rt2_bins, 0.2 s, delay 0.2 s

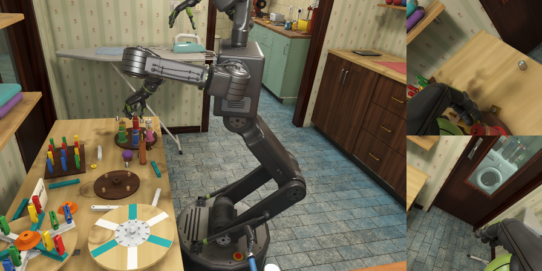R 287 -401 1206, 0 0 -100, 100 0 0, 96, tips 15 -12 123, 21 106 124, 4 106 125, -13 107 122, -28 104 102. L 447 -27 865, 0 0 -100, -99 -17 0, 31, tips 15 -24 124, 23 -70 125, 6 -70 125, -10 -42 61, -22 -41 54. Base. Camera 99 1139 1437, 3 -87 -49, -100 -6 5

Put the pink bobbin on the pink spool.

0 128 128 128 128 128 128 0 128 128 128 128 128 128 128 128 128 128 128 128 128 128 128 127 139 140 128 128 128 170 128 128 128 128 128 128 128 128 128 128 128 129 128 128 129 128 128 128
